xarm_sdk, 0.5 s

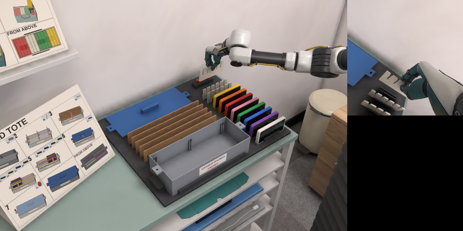R 447 -689 142, 6 -9 -99, 53 -84 11, 0, tips 15 42 123, 23 53 125, 6 53 125, -10 41 57, -22 41 52. Base. Camera 692 678 1106, -4 -74 -67, -100 7 -1
arm.set_servo_cartesian([447.2, -689.0, 142.5, 173.8, -0.2, 32.6])
arm.set_gripper_position(0)
arm.move_thumb(15.1, 41.9, 123.4)
arm.move_index(23.2, 53.0, 124.8)
arm.move_middle(5.7, 52.8, 124.8)
arm.move_ring(-9.8, 40.6, 57.2)
arm.move_little(-21.6, 40.9, 52.1)
base.move(0.0, 0.0, 0.0)

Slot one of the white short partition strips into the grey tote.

arm.set_servo_cartesian([438.2, -604.5, 163.0, 174.0, 0.0, 52.4])
arm.move_thumb(21.2, 80.9, 99.3)
arm.move_index(18.7, 33.0, 114.2)
arm.move_middle(4.6, 31.9, 111.8)
arm.move_ring(-9.7, 42.2, 55.8)
arm.move_little(-21.8, 41.6, 50.5)
base.move(0.1, -0.1, 0.0)
